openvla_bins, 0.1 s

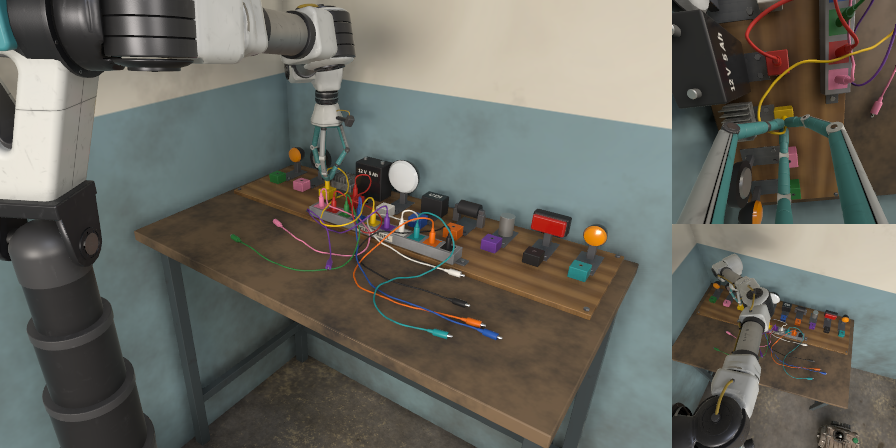R -22 -132 1425, 1 89 45, -96 12 -23, 1, tips 0 -5 199, 7 3 199, -7 4 199. Base. Camera 608, -1 -89 -46

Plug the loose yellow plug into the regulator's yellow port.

128 128 128 128 128 128 6 128 122 129 134 131 129 122 132 129 128 128 128
